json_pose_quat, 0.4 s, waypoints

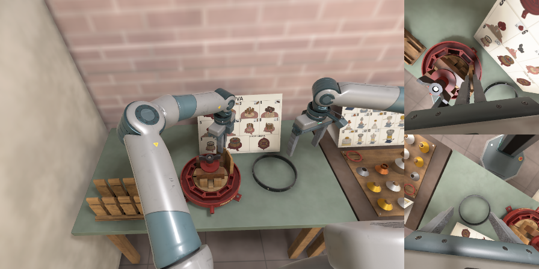R 546 -210 248, 0 0 -100, -24 97 0, 108. L 657 85 182, 0 0 -100, 72 -69 0, 10. Base. Camera 30 228 925, 70 -7 -71, -15 -99 -5
{"right": {"position": [0.546, -0.210, 0.248], "rotation": [0.001, -0.120, 0.993, 0.001], "gripper": 0.108}, "left": {"position": [0.657, 0.085, 0.182], "rotation": [0.001, -0.919, -0.393, 0.000], "gripper": 0.010}, "base": [0.000, 0.000, 0.000]}

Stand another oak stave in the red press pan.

{"right": {"position": [0.546, -0.211, 0.248]}, "left": {"position": [0.657, 0.085, 0.190], "rotation": [0.002, -0.919, -0.393, 0.000], "gripper": 0.032}}
